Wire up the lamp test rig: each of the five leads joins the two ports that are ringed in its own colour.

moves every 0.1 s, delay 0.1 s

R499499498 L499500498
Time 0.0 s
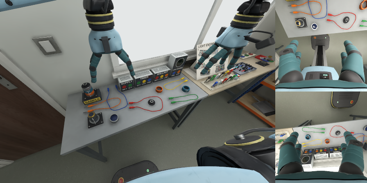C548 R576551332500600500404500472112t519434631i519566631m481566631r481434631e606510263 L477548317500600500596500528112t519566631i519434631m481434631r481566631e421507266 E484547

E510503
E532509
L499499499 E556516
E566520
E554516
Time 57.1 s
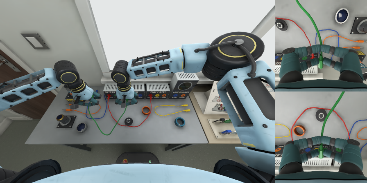C552 R482617319501600499400501499000t519496606i519505606m481511607r481489607e550538302 L434614316500600500400500500000t519504606i519495606m481489606r481511607e378558264 E500552

R492559527e475542501 L496539525
R498547523501499501500 L500530520
R501536517 L501523514
R501520509 L501514507
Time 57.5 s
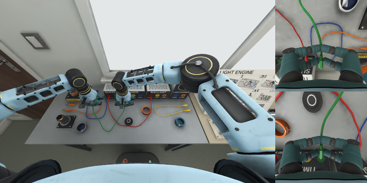C552 R478636327500600499400500498000t519496606i519505606m481511607r481489607e543551302 L432627324500600500400500500000t519504606i519495606m481489606r481511607e381562269 E500552

R501509503
R501502500
hold
R501499499501500500500
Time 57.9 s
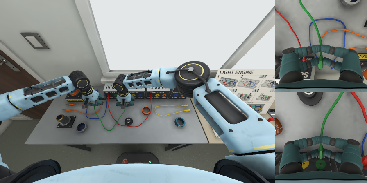C552 R478640329500600500400500498000t519496606i519505606m481511607r481489607e543553302 L432630325500600500400500500000t519504606i519495606m481489606r481511607e381562269 E500552

R501499499
hold
L501499499
hold
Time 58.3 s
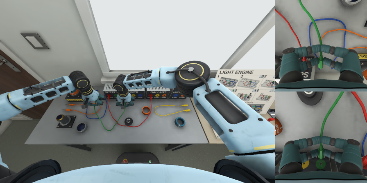C552 R478640330500600500400500498000t519496606i519505606m481511607r481489607e543553302 L432630325500600500400500500000t519504606i519495606m481489606r481511607e381562269 E500552

hold
R501499504
R501499509501501500500
R501499513
R501499514
R501499513
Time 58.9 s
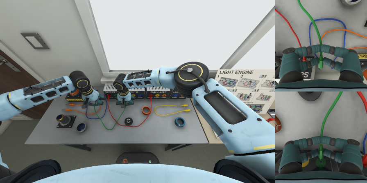C552 R478640333500600501400500499000t519496606i519505606m481511607r481489607e541554302 L432630325500600500400500500000t519504606i519495606m481489606r481511607e381562269 E500552

R501499512
R501499512
R501499512
R502499511
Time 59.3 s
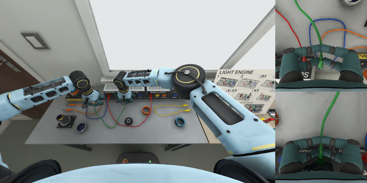C552 R478640337500600501400500499000t519496606i519505606m481511607r481489607e540556302 L432630326500600501400500500000t519504606i519495606m481489606r481511607e381562270 E500552

hold
hold
hold
R502499503
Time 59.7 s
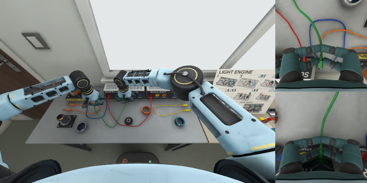C552 R478640339500600501400500499000t519496606i519505606m481511607r481489607e539556302 L432630326500600501400500500000t519504606i519495606m481489606r481511607e381562271 E500552

R502499501
hold
R501499501
hold
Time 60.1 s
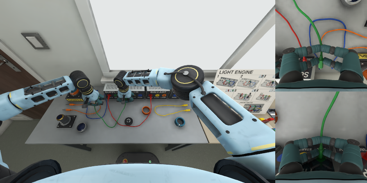C552 R478640338500600501400500499000t519496606i519505606m481511607r481489607e540556302 L432630326500600500400500500000t519504606i519495606m481489606r481511607e381562270 E500552

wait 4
Rt500510491i500484485m500482484r500518484
Rt500501497i500495494m500491493r500509493
Rt500489502i500509501m500504500r500497500
Rt500485503i500514503m500509502r500492502
Rt500485503i500515503m500510502r500492502
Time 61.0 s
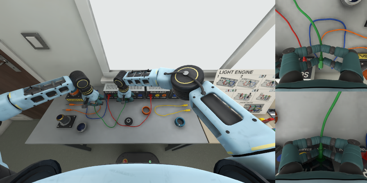C552 R478640338500600501400500499003t519490607i519509607m481512607r481486608e540556302 L432630326500600500400500500000t519504606i519495606m481489606r481511607e381562270 E500552

Rt500492502i500510502r500493502
Rt500498501i500504501m500503501r500497501
Rt500501500
R502492496i500499500m500499500r500501500 L507500499
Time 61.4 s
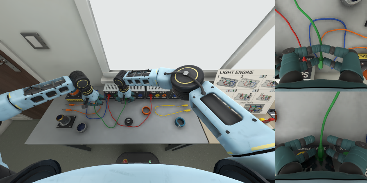C552 R478640338500600501400500499025t519480610i519520609m481520609r481480609e540556301 L432630325500600500400500500000t519504606i519495606m481489606r481511607e381562269 E500552

R502480492e507484502 L518503500
R512470486e519473505 L534507500499500500500
R529465480e538464506 L548510500
R549467477499501500500e555464505 L557512500500499500500
